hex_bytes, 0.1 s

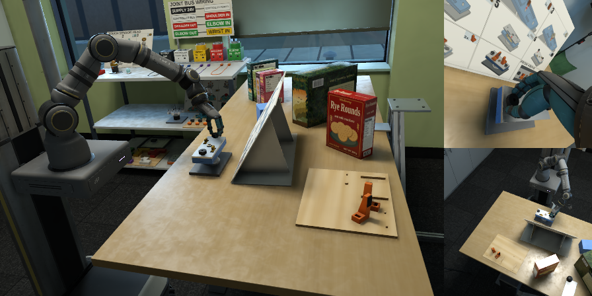R -70 488 1215, 0 100 0, 64 0 -77, 27, tips 12 19 105, 20 58 106, 5 58 106. Base. Camera 586, -4 41 91, 100 9 0

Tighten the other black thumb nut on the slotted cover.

80380C7EE7FF7F85749CE80080080080080080080D7F3809800800800
